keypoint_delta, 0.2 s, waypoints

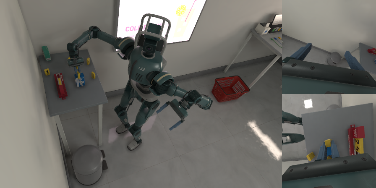R -301 1126 1046, 18 93 -32, -87 0 -50, 14. L 284 887 550, -70 54 -46, -56 -3 83, 110. Base. Camera 1298, 13 77 62, 99 -17 0

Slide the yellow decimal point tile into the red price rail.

R451500520486500493510500507 L500500500 B500500500
